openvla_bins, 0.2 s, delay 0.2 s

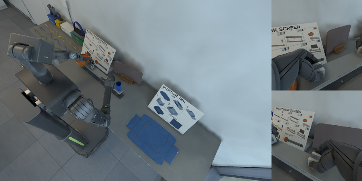R -266 -115 1287, -54 5 84, 58 -70 41, 22, tips 16 20 104, 18 55 105, 2 54 105, -11 51 101, -23 48 92. L -435 -248 1329, 34 74 59, -66 63 -41, 24, tips 12 -20 105, 17 -56 105, 3 -56 105, -11 -56 102, -24 -52 92. Base. Camera 1251, 12 -47 -87

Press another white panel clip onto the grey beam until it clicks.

129 126 125 128 128 128 22 128 128 128 128 128 128 128 128 128 128 128 128 128 128 128 128 128 129 128 128 128 29 128 128 128 128 128 128 128 128 128 128 128 128 128 128 128 128 128 128
